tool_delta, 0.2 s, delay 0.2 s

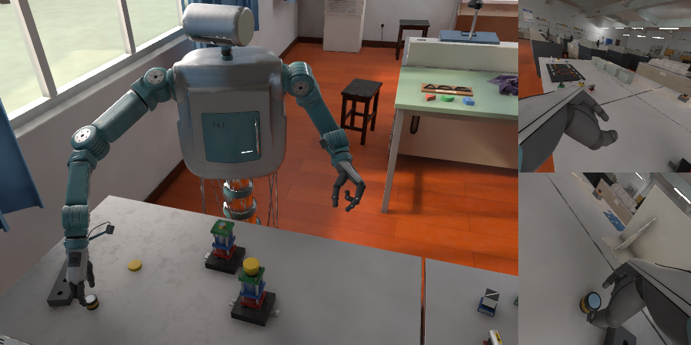R -523 916 792, 0 100 0, 2 0 -100, 34, tips 15 13 125, 15 80 125, 6 44 74. L 217 751 953, -44 62 -65, -83 0 56, 11, tips 15 -28 124, 15 -66 125, 6 -44 74. Base. Camera 1770, -2 55 84, 100 4 0

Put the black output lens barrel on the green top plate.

R500500521500500500499t500500500i500500500m500500500 L500500500500500500501t500500500i500500500m500500500 B500500500
